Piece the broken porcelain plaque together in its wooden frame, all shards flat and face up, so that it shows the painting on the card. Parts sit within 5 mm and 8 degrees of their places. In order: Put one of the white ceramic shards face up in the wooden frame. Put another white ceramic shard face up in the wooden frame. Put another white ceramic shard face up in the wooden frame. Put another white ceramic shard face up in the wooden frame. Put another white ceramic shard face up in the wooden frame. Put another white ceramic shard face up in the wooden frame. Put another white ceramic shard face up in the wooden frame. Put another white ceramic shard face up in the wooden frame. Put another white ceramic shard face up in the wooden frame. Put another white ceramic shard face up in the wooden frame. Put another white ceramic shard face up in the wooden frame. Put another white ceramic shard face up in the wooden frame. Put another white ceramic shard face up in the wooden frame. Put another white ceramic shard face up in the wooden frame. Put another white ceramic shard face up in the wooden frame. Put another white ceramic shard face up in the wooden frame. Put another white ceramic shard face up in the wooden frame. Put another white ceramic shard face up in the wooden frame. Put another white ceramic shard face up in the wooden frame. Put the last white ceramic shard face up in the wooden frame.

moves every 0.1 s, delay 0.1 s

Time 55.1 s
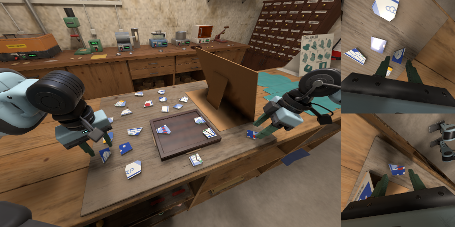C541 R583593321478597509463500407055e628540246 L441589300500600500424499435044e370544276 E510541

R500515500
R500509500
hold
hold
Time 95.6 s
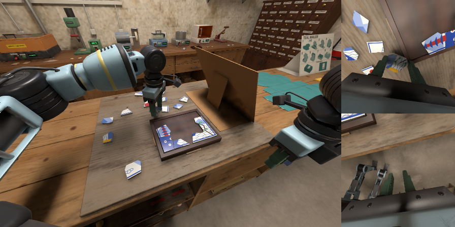C541 R567578284500600500594500534026e630537242 L488585344500600500481500402056e425540305 E510541

L549500476501470500500
L549499476500470499500
L549500476500470498500
L547500477501471499500
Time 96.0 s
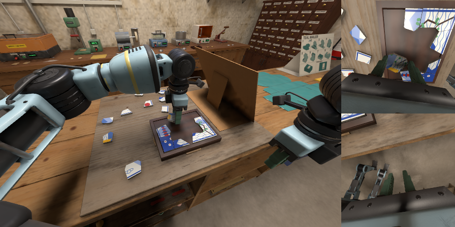C541 R567578284500600500594500534026e630537242 L510585333500600500525500403056e441539306 E510541

L539502481501476499500e534497496
L528504487500483499500e525498496
L514503494500491499500
L504500498
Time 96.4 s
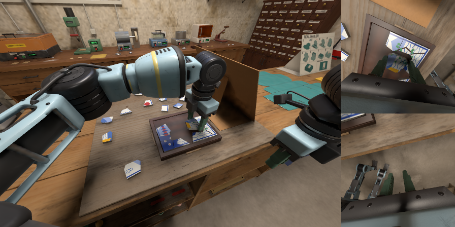C541 R567578284500600500594500534026e630536242 L524586327500600500553500415056e451538304 E510541

hold
hold
L500501500
L500503500
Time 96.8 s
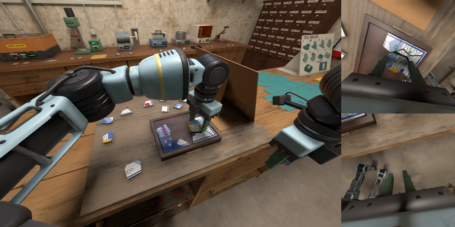C541 R567578284500600500594500534026e630537242 L525587326500600500555500416056e452538304 E510541

L500507500
L500508500
L501506500
L502502500
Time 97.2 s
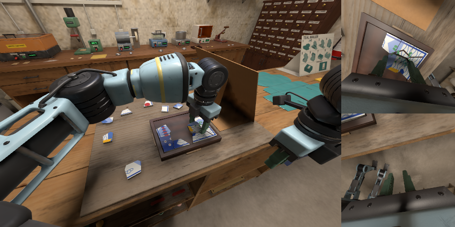C541 R567578284500600500594500534026e630537241 L525589326500600500555500416056e452540304 E510541

L502500499
hold
L501500500
hold
L500500500500500500510
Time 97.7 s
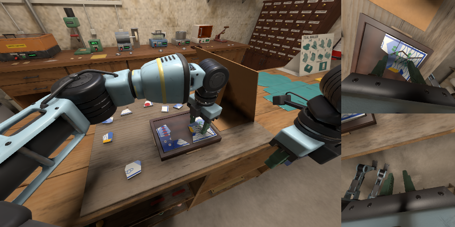C541 R567578284500600500594500534026e630537242 L526590326500600500555500416056e453540304 E510541

L500500500500500500506
hold
hold
L500499500
L500494500
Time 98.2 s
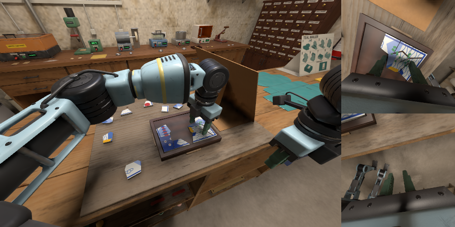C541 R567578284500600500594500534026e630537242 L526590326500600500555500416062e453540304 E510541

L498489500500500500497
L488489499500499500500
L474492497500498500500
L458496496500496500500e455495505
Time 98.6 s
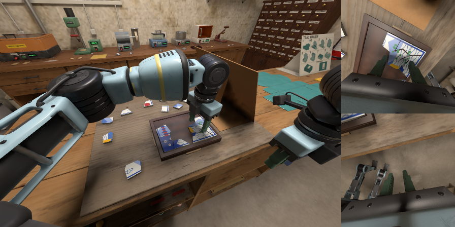C541 R567578284500600500594500534026e630537242 L522586326500600501555500417059e447538305 E510541

L447499495499495500500
L442500495499495500500
L441500495499495500500
L441500495499495500500
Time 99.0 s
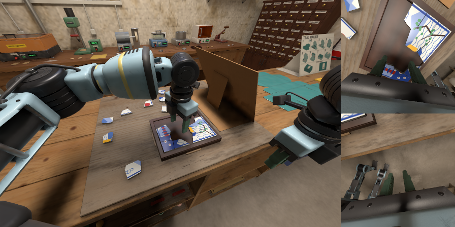C541 R567578284500600500594500534026e630537241 L500585323501600501561500421059e423538305 E510541

L441501494499495500500e443501487
L441501494500495501500e446498483
L442500495500495501500
L442499495499495500500
